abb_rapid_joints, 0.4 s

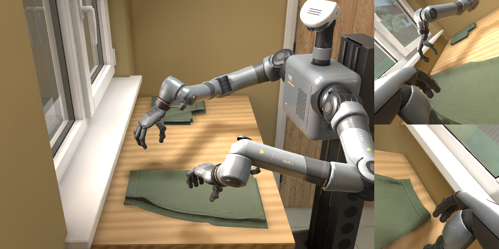R joints 54 35 -45 94 42 -78 38, 666 -58 129, -3 -2 -100, 95 30 -3, 54, tips 16 11 123, 27 82 124, 6 82 124, -16 83 121. L joints 12 73 -5 109 114 -62 -47, 532 278 127, 12 -26 -96, -40 87 -29, 54, tips 17 -11 123, 27 -82 124, 6 -82 124, -16 -82 121. Torso joints 593. Base. Camera 754 1295 880, -15 -88 -45, -98 17 -2
T_ROB_R: MoveAbsJ [54.5,34.9,-44.5,94.4,41.9,-78.1,38.3], vmax, fine, tool0;
T_ROB_R: g_MoveTo 54.2;
T_ROB_R: Set_thumb [16.5,11.4,123.1];
T_ROB_R: Set_index [26.7,81.8,124.4];
T_ROB_R: Set_middle [5.6,82.3,124.4];
T_ROB_R: Set_ring [-15.8,82.6,120.9];
T_ROB_L: MoveAbsJ [12.1,73.1,-5.4,109.5,113.8,-61.6,-47.1], vmax, fine, tool0;
T_ROB_L: g_MoveTo 54.2;
T_ROB_L: Set_thumb [16.8,-11.3,123.3];
T_ROB_L: Set_index [26.8,-82.2,124.5];
T_ROB_L: Set_middle [5.6,-81.9,124.2];
T_ROB_L: Set_ring [-15.8,-82.3,121.2];
Set_torso [592.7];
Set_base [0.0,0.0,0.0];

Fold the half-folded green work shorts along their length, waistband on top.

T_ROB_R: MoveAbsJ [55.7,31.4,-45.7,88.3,40.3,-76.0,40.7], vmax, fine, tool0;
T_ROB_R: g_MoveTo 54.4;
T_ROB_R: Set_thumb [16.6,11.1,123.0];
T_ROB_R: Set_index [26.6,82.0,124.4];
T_ROB_R: Set_middle [5.6,82.1,124.4];
T_ROB_R: Set_ring [-15.6,83.1,120.9];
T_ROB_L: MoveAbsJ [20.4,74.9,-16.4,112.1,100.8,-52.3,-27.7], vmax, fine, tool0;
T_ROB_L: g_MoveTo 55.1;
T_ROB_L: Set_thumb [16.9,-10.6,123.4];
T_ROB_L: Set_index [26.6,-82.4,124.5];
T_ROB_L: Set_middle [5.6,-82.1,124.2];
T_ROB_L: Set_ring [-15.6,-82.3,121.2];
